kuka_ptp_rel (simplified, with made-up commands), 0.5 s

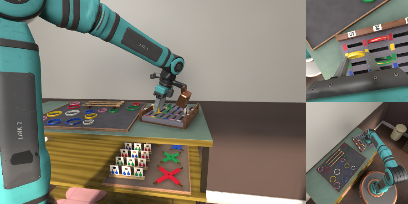R joints 55 1 112 19 74 64, 436 -422 66, 19 26 -95, 81 -58 0, 50. Camera -340 -292 314, 95 -13 -27, -14 -99 -3

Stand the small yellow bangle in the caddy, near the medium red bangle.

PTP_REL {A1 -0.21, A2 -0.15, A3 0.44, A4 0.06, A5 -0.32, A6 0.10}
GRIP(48.1)
